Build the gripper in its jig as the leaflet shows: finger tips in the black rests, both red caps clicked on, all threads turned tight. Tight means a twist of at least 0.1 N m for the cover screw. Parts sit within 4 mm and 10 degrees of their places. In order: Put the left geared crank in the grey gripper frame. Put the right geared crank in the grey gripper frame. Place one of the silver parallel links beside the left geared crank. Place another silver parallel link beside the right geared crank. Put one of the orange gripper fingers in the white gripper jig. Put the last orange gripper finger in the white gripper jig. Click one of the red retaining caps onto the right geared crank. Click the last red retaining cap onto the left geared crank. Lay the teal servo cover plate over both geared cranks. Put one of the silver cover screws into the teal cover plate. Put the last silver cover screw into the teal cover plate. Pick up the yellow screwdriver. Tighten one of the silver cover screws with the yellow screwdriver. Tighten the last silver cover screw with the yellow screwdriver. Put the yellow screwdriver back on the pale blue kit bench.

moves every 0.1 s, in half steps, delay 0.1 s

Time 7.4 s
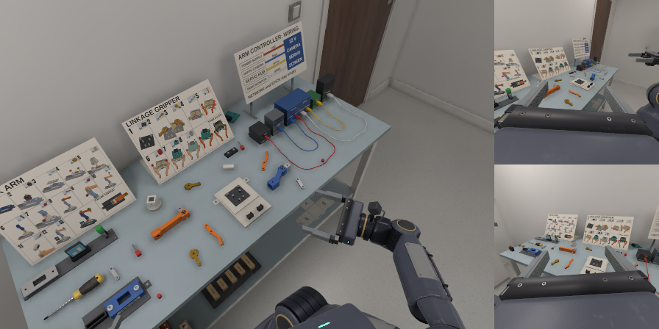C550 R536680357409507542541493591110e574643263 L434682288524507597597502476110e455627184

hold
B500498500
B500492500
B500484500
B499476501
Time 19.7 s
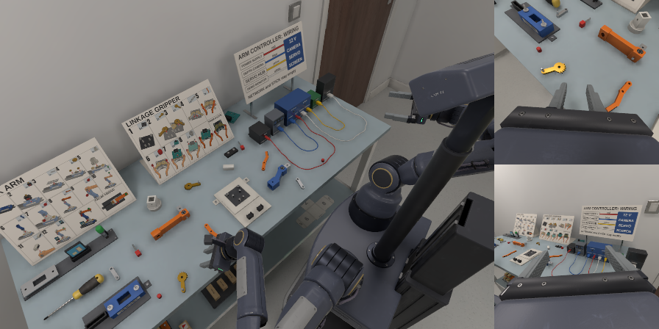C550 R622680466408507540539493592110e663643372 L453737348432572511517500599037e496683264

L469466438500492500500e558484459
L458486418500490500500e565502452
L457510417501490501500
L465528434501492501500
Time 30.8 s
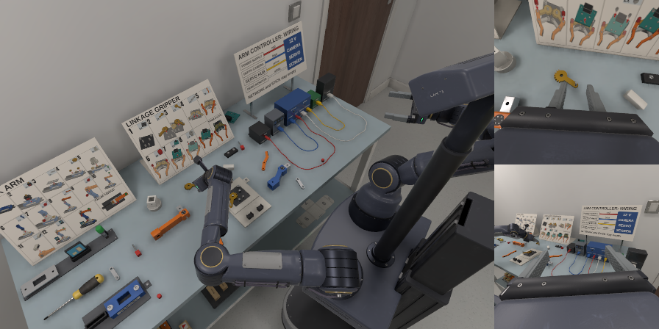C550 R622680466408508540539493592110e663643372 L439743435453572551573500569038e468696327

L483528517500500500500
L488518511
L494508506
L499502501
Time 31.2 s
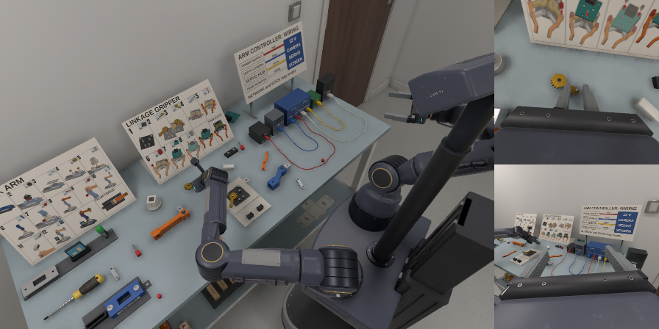C550 R621680466408508540539493592110e663643372 L435749438453572550573500569022e468700331

hold
hold
hold
L501498499
hold
hold
hold
L501498499500500500478
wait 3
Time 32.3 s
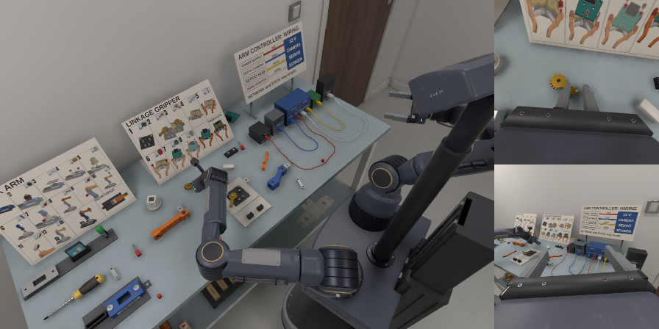C550 R621680466408508540539493592110e663643372 L435750439453572550573500569022e468701331

hold
hold
hold
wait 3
L501488499
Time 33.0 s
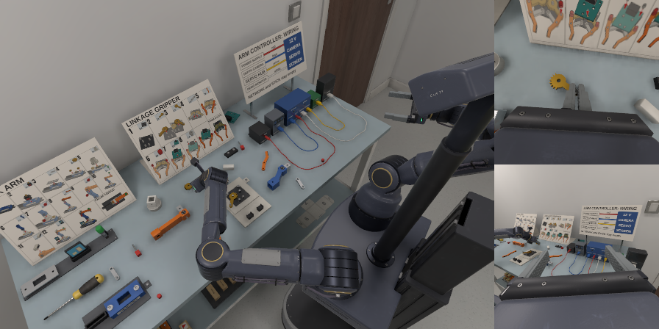C550 R621680466408508540539493592110e663643372 L435750439453572550573500569005e468701331

L504476496
L517466481e499486479
L534458463
L551452446
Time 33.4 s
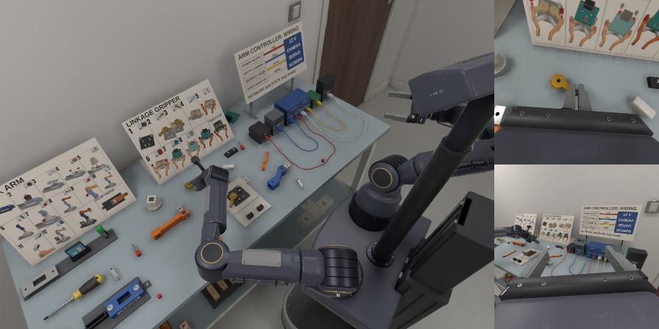C550 R621680466408508540539493592110e663643373 L438745436453572550573500569005e468699330

L565450441
L582460453500504500500e507464455
L598472467500510500500e506476472
L608486483499514499500e503484486
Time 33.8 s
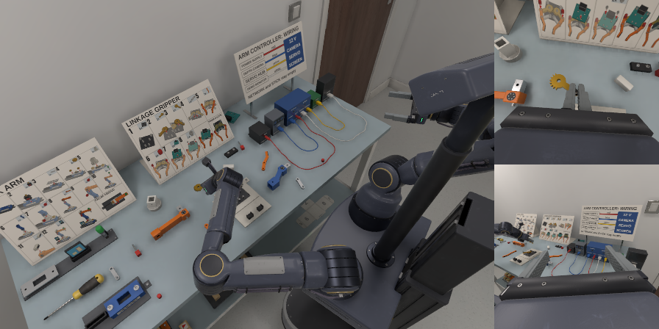C550 R622680466408507540539493592110e663643373 L452736426453572552574500567005e469691319

L613490492499518499500e503484500
L612498499500518500500e501492513
L610504500500518500500e499498523
L600512501500516500500e499504531
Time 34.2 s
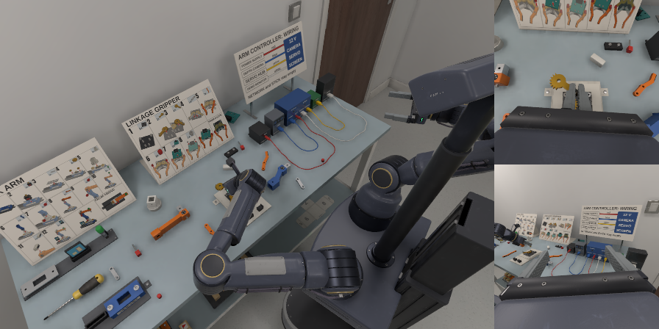C550 R622680466408508540539493592110e663643372 L475735424460572557582500558005e469688318

L582520502500512500500
L559530502499508499500
L533532499
L513522499
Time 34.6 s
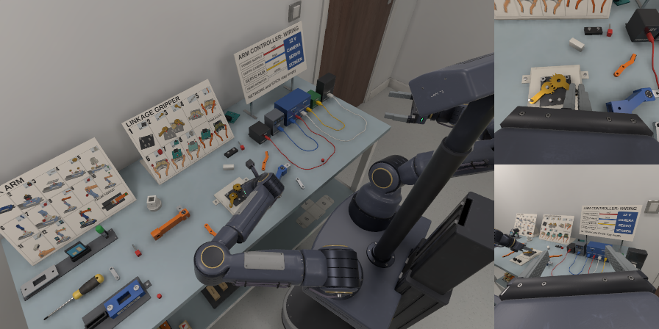C550 R622680466408508540539493592110e663643372 L490739425464572559586500551005e469689324

hold
L501500499
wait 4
L499500499
hold
hold
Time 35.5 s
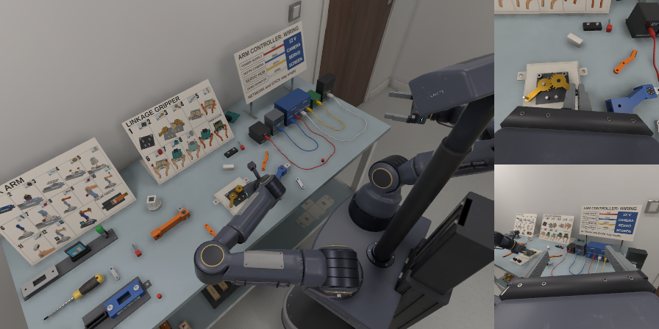C550 R622680466408508540539493592110e663643372 L491741425465572559586500551005e469691325

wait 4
L501502499
L501504499503502500500
L503504500
L501504499500502500500
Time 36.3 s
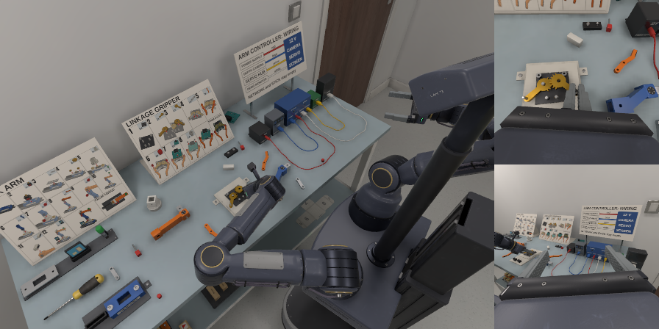C550 R622680466408508540539493592110e663643372 L491742425465572560586500551005e469692325

L501504499
L500504500
L500506500
L501510499
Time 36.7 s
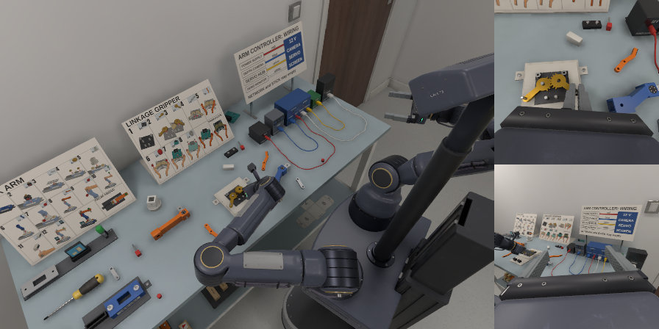C550 R622680466408508540539493592110e663643372 L491743425465572560586500550005e468692325

L501510499
L500510500
L500508500
L499506499
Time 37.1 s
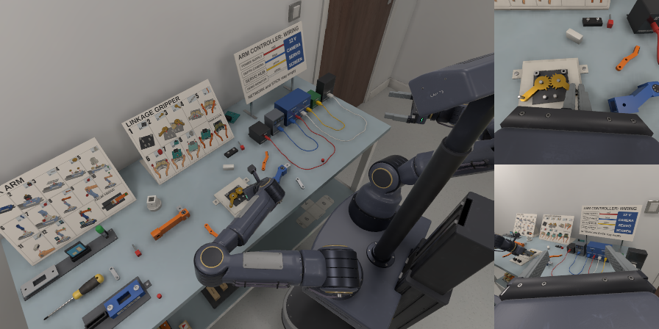C550 R622680466408508540539493592110e663643372 L491746425465572560586500550005e468694325

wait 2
L501500499
hold
L501500499500500500515
L500498500
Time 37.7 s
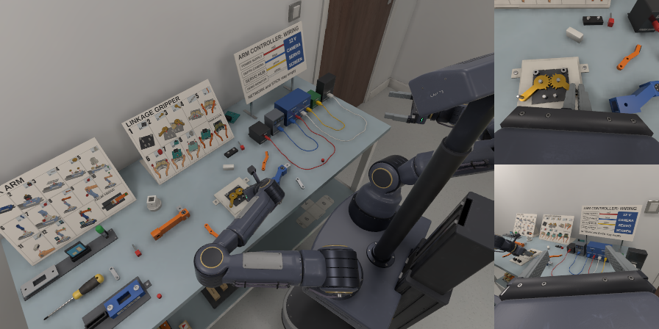C550 R622680466408508540539493592110e663643372 L491746425465572560586500550005e468694325

hold
hold
hold
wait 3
L501490499
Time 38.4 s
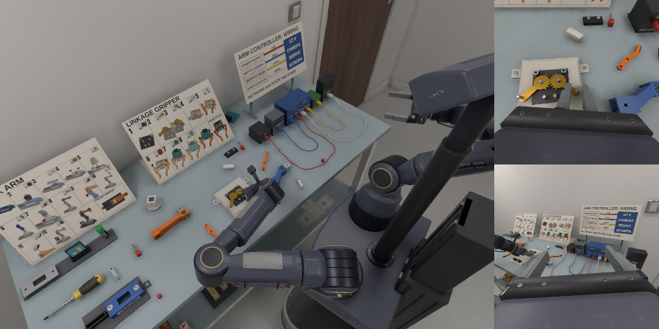C550 R622680466408508540539493592110e663643372 L491746425465572560586500550020e468694325

L499478496500498500500e500490494
L483466488500492500500e500482483
L464462474500486500518e505476470
L440466457501476501500e505474453
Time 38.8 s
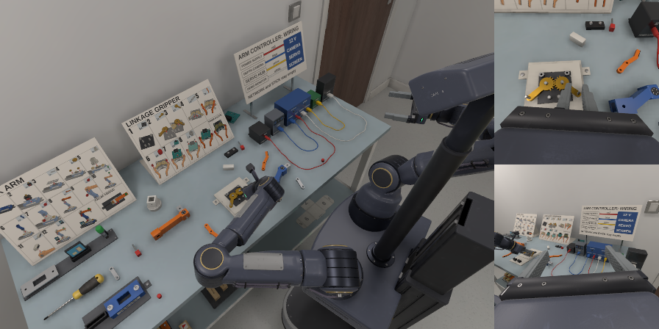C550 R622680466408507540539493592110e663643372 L489741423463572559585500553020e468692324

L425480447500468500500e507482452
L414490441500462500500e507488452
L415496440500460500500e507492455
L415498437500462500500e508496456
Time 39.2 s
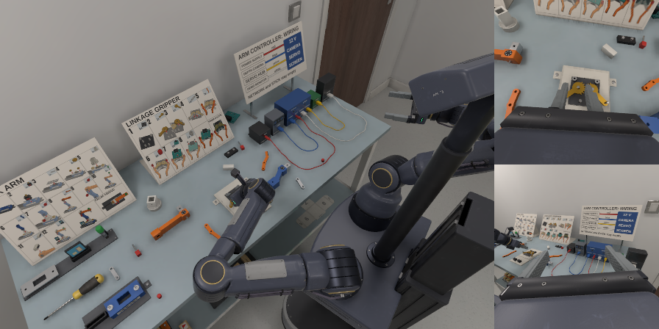C550 R622680466408507540539493592110e663643372 L473738412451572549570500571038e470688314

L414500438500462500500
L415500440500462500500
L417500438499462501500
L417498436499462501500e508498473
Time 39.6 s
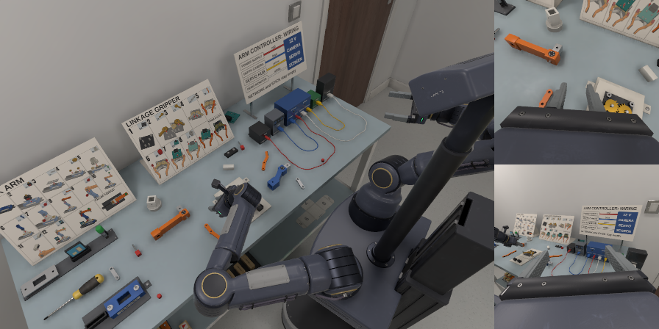C550 R622680466408508540539493592110e663643372 L455738399440572533548499588038e471687305

L420498438501462501500e506502478
L420498438501462501500e505504482
L415498437499462501500e503500486
L420500438500462500500e502504493
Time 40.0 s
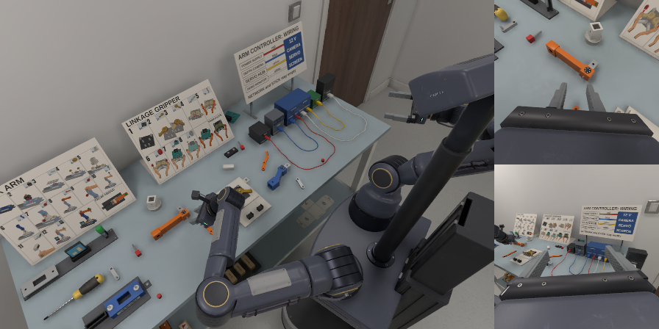C550 R622680466408507540539493592110e663643372 L437738386432572516522499598038e473687300

L420500438500462500500e502502496
L420500436500462500500e500504497
L421496437499462501500e497506506
L422498439499462501500
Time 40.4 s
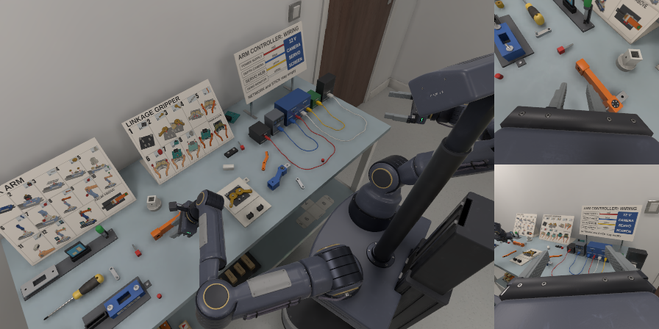C550 R621680466408508540539493592110e663643372 L420738373431572496494500600038e473687299

L422498439500462500500
L422498439501464501500
L424498440499464501500
L422498439499462501500
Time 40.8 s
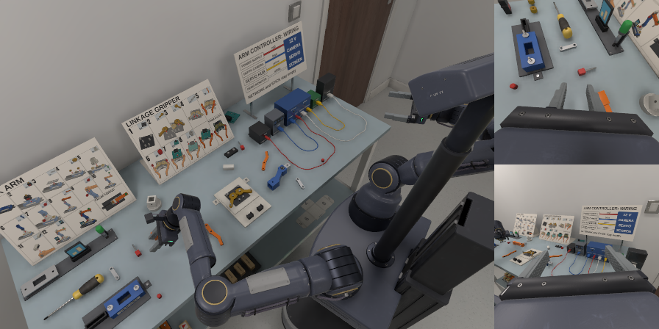C550 R621680466408508540539493592110e663643372 L403738360435572478467500594038e472689301

L427500440500464500500
L432500443501466501500
L443502455500472503500e489522538
L456508465499478501500
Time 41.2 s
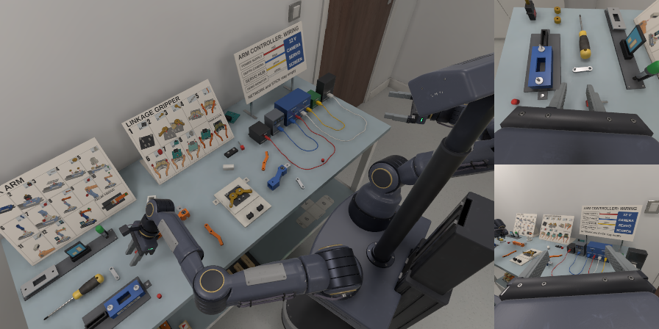C550 R621680466408508540539493592110e663643372 L388738348443572462444500583038e470691308

L467514474499486501500
L482508487
hold
hold
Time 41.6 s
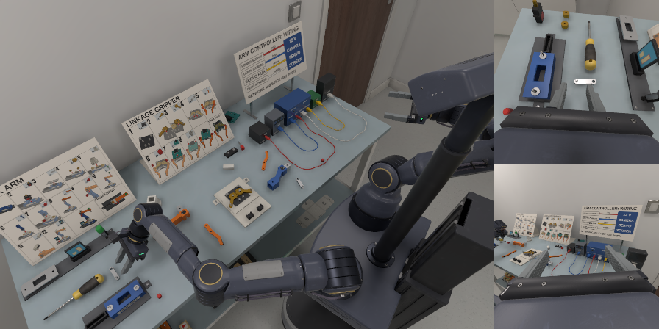C550 R621680466408508540539493592110e663643372 L382741343446572456437500578038e469695314

L503496500500500500500
L501498499
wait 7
L503496500
hold
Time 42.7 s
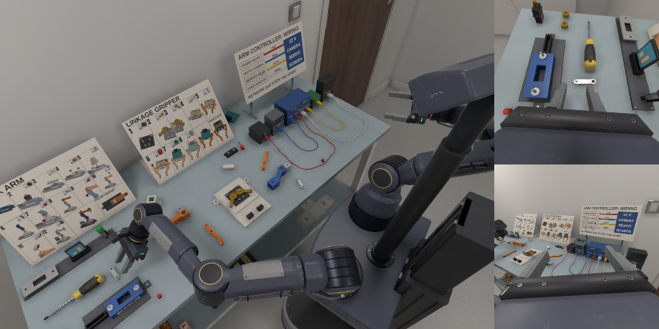C550 R621680466408508540539493592110e663643372 L382740344446572456437500578038e469695314

hold
L501498501
hold
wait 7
L490512490500500500484
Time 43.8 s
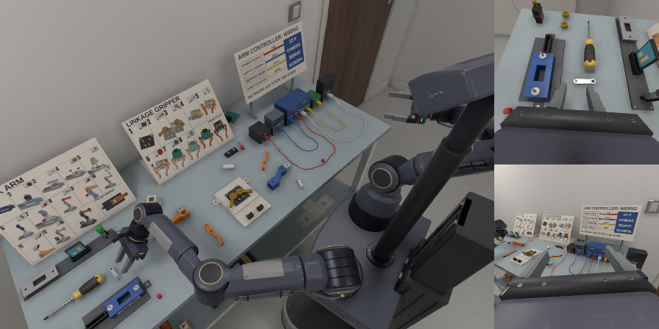C550 R621680466408508540539493592110e663643372 L382740344446572456437500578038e469695314

L479524478
L474534472500502500500
L474536475
L479532481
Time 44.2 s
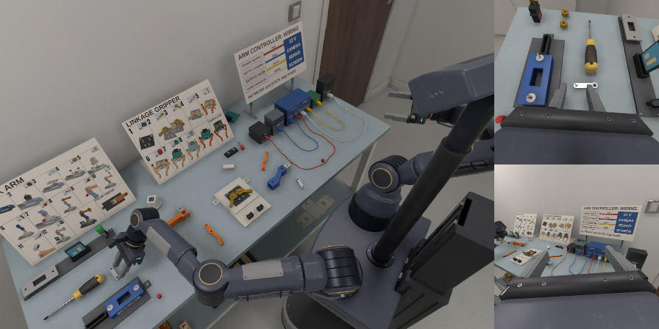C550 R621680466408508540539493592110e663643372 L378745340446572456437500578038e468697315

L485522487
L493510493
hold
hold
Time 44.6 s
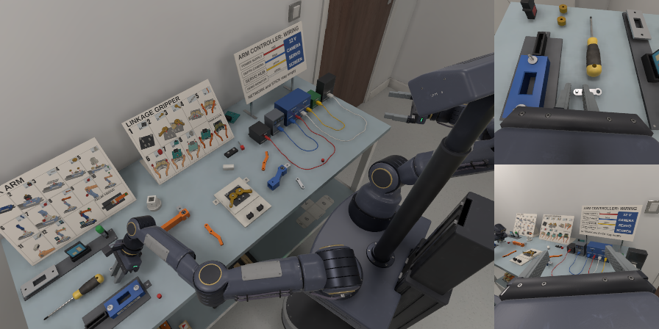C550 R621680466408508540539493592110e663643372 L374750337446572457438500578022e468701316

hold
L500496500500500500478
hold
L503498500
hold
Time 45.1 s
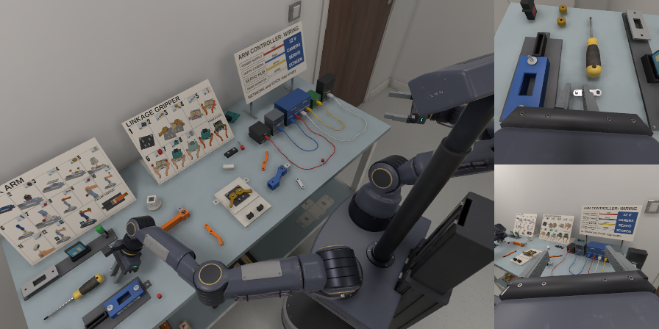C550 R621680466408508540539493592110e663643372 L374750337446572457438500578022e468701316

hold
hold
hold
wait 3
L501488501
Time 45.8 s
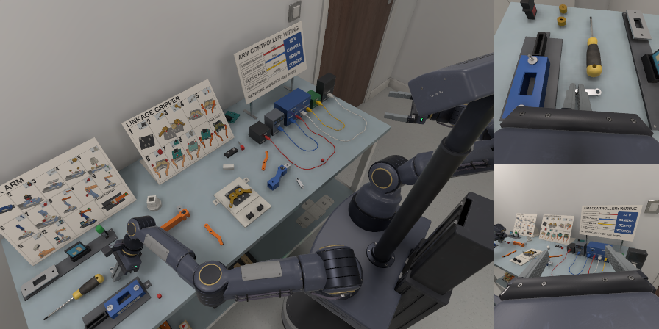C550 R621680466408508540539493592110e663643372 L374750337446572457438500578004e468701315

L504478504
L521464516
L540456531
L560450543
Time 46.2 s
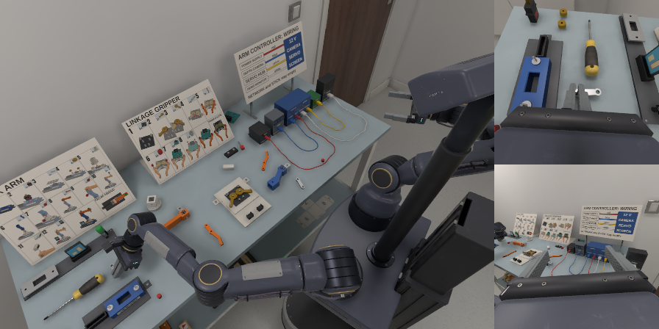C550 R621680466408508540539493592110e663643372 L377745340445572457438500578004e468698315

L572450553
L585460557500502500500e506474486
L592472559500508500500
L595484559500518500500
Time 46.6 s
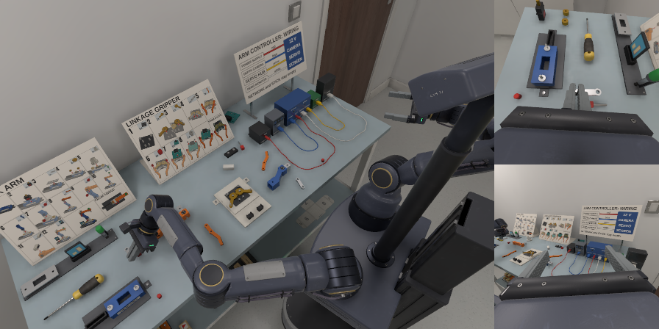C550 R621680466408508540539493592110e663643372 L392736351444572458439500580004e469691312

L595490559501526499500
L596496558501530499500
L596498558499532499500e505492485
L596502558499532499500
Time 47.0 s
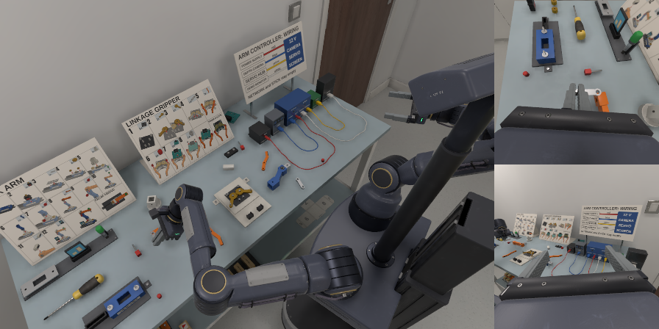C550 R621680466408508540539493592110e663643372 L412734363437571469456499590004e471687307

L597502559501532499500
L597500559501532499500
L599498561500532500500e498494516
L596500558499532499500e495502521
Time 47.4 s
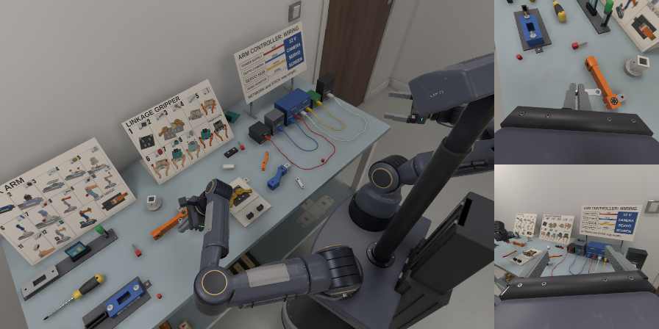C550 R621680466408508540539493592110e663643373 L432734375432571485478499597004e472685306

L599502561499532499500
L597500559500532500500
L599500561500532500500
L599502558501532499500e495502547
